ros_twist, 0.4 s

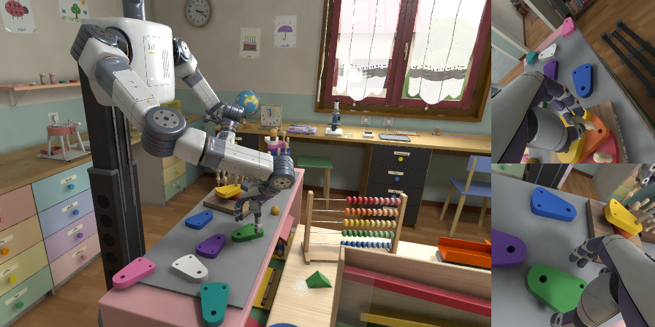R 505 -173 852, -5 -5 -100, -79 61 1, 75, tips 15 2 124, 24 92 125, 7 92 125, -10 40 66, -21 39 59. L 334 23 945, 1 -4 -100, 2 100 -4, 5, tips 15 -37 124, 24 -58 125, 6 -55 125, -10 -43 56, -22 -42 51. Base. Camera 725 -971 1322, -26 91 -32, 96 28 1

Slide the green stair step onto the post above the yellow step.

right_twist: {linear: {x: 0.001, y: -0.001, z: -0.016}, angular: {x: -0.02, y: -0.01, z: 0.00}}
right_gripper: {position: 0.066}
right_thumb: {thumb_x: 0.000, thumb_y: 0.019, thumb_z: 0.002}
right_index: {index_x: 0.000, index_y: -0.010, index_z: 0.002}
right_middle: {middle_x: 0.000, middle_y: -0.008, middle_z: 0.000}
right_ring: {ring_x: 0.000, ring_y: 0.000, ring_z: -0.005}
right_little: {little_x: -0.001, little_y: 0.000, little_z: -0.002}
left_twist: {linear: {x: 0.002, y: 0.001, z: -0.005}, angular: {x: 0.02, y: 0.01, z: 0.00}}
left_gripper: {position: 0.000}
left_thumb: {thumb_x: 0.000, thumb_y: 0.000, thumb_z: 0.000}
left_index: {index_x: 0.000, index_y: 0.000, index_z: 0.000}
left_middle: {middle_x: 0.000, middle_y: 0.000, middle_z: 0.000}
left_ring: {ring_x: 0.000, ring_y: 0.000, ring_z: 0.000}
left_little: {little_x: 0.000, little_y: 0.000, little_z: 0.000}
cmd_vel: {linear: {x: 0.000, y: 0.000}, angular: {z: 0.000}}
